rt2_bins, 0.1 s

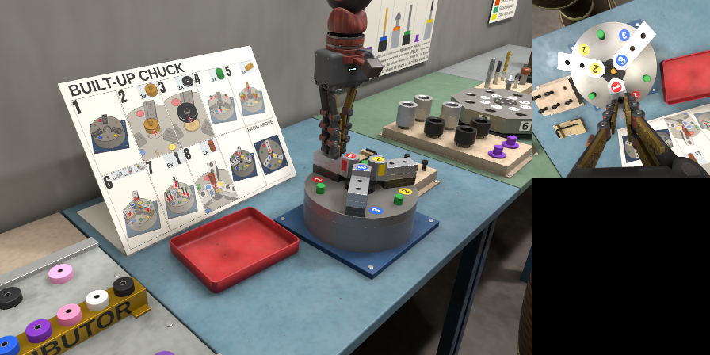R 518 241 152, 0 0 -100, 5 100 0, 12. Camera -93 780 507, 75 -47 -47, -53 -85 1

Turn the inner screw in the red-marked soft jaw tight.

0 127 127 129 127 129 89 203
